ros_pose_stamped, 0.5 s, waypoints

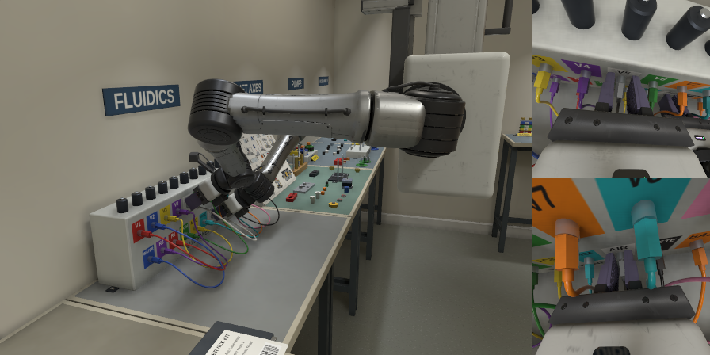R 636 -89 68, 82 0 -57, 0 -100 0, 13. L 637 46 150, 82 0 -57, 1 -100 1, 22. Base. Camera 52 976 494, 35 -90 -25, -93 -36 -2
right_pose: {position: {x: 0.6356, y: -0.0889, z: 0.0682}, orientation: {x: 0.886, y: 0.000, z: 0.464, w: 0.001}}
right_gripper: {position: 0.0131}
left_pose: {position: {x: 0.6371, y: 0.0462, z: 0.1497}, orientation: {x: 0.887, y: 0.005, z: 0.463, w: 0.002}}
left_gripper: {position: 0.0221}
base: {forward: 0.0000, left: 0.0000, turn_left: 0.000}

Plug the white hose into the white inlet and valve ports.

right_pose: {position: {x: 0.6345, y: -0.0892, z: 0.0677}, orientation: {x: 0.885, y: 0.000, z: 0.466, w: 0.001}}
right_gripper: {position: 0.0281}
left_pose: {position: {x: 0.6372, y: 0.0462, z: 0.1499}, orientation: {x: 0.887, y: 0.005, z: 0.463, w: 0.002}}
base: {forward: 0.0000, left: -0.0001, turn_left: 0.000}
